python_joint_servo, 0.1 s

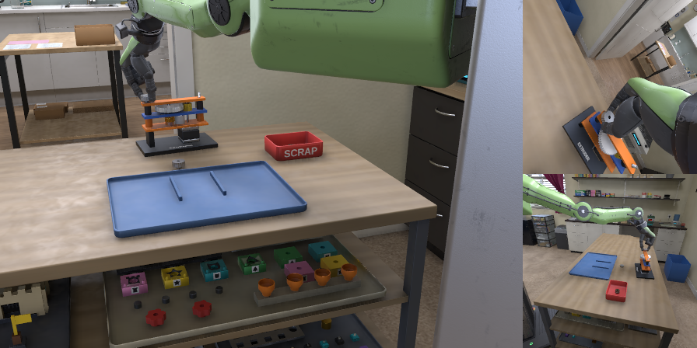R joints 61 18 32 -64 -7, 714 -398 988, -16 -18 -97, 97 -20 -12, 10, tips 15 29 124, 15 66 125, 7 44 63, -10 42 56. Torso joints 785. Base. Camera -135 445 1245, 51 -78 -36, -84 -54 -1
arm.servo_j([1.068, 0.319, 0.565, -1.113, -0.118])
arm.gripper.move(0.010)
arm.move_thumb(0.015, 0.029, 0.124)
arm.move_index(0.015, 0.066, 0.125)
arm.move_middle(0.007, 0.044, 0.063)
arm.move_ring(-0.010, 0.042, 0.056)
torso.move(0.785)
base.move(0.000, 0.000, 0.000)

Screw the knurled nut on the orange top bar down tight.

arm.servo_j([1.071, 0.338, 0.555, -1.142, 0.315])
arm.gripper.move(0.000)
arm.move_thumb(0.016, 0.041, 0.120)
arm.move_index(0.017, 0.052, 0.121)
arm.move_middle(0.007, 0.045, 0.063)
arm.move_ring(-0.010, 0.041, 0.056)
